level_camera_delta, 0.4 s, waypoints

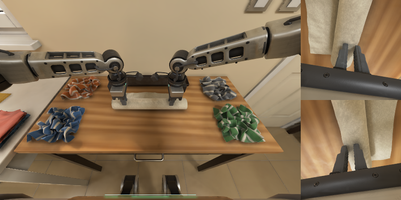R 100 396 326, 0 100 0, -1 0 100, 14. L -126 396 328, 0 100 0, 1 0 -100, 14. Base. Head 0 50. Camera 1253, 0 76 65, 100 0 0

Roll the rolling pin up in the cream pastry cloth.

R500502521500500500501 L500501521 B500500500 E500499
